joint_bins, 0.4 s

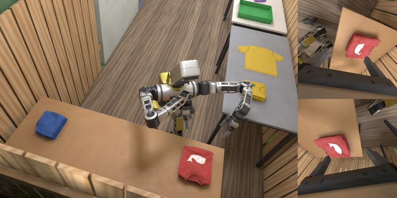R joints 108 8 -75 127 -92 97 60, 282 44 1010, 42 15 -89, -80 52 -29, 110. L joints 126 76 -107 114 -60 81 -75, 385 258 1010, 13 -43 -89, 90 -33 29, 110. Torso joints 326. Base. Camera 1061 -496 2322, -60 18 -78, 20 98 7

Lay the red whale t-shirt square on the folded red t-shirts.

done
